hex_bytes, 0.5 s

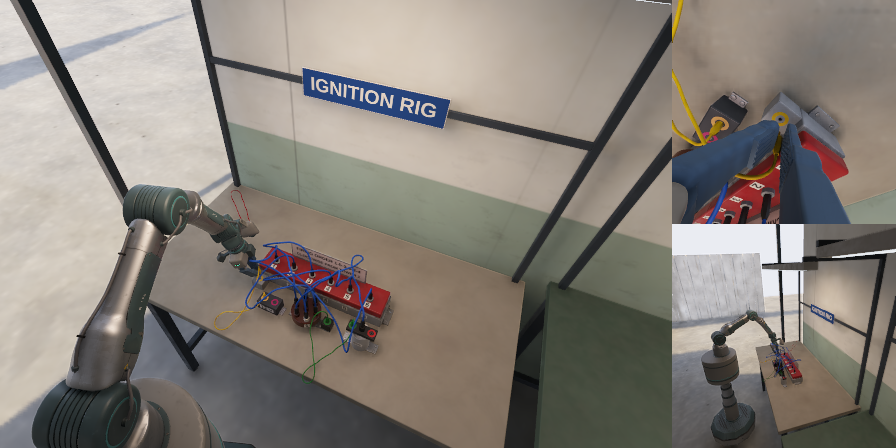R -278 1094 828, 29 95 6, 0 -6 100, 8. Base. Camera 1179, 1 71 70, 100 -2 0

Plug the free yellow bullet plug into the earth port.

88D7F390D823759806FEC800800800
